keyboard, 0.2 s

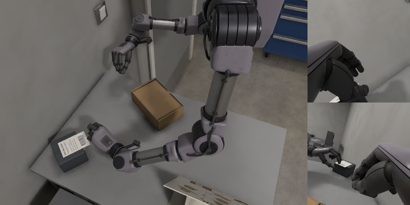R -188 850 866, -13 74 -66, -63 -57 -52, 0, tips 15 41 124, 21 51 125, 5 49 125, -12 41 60, -27 39 55. L -289 925 588, -63 57 53, 44 82 -37, 26, tips 15 -26 124, 22 -68 125, 5 -67 125, -11 -40 66, -27 -38 60. Base. Camera 1012, -4 78 62, 100 5 0

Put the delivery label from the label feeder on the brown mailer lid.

L> a15 f4 s9
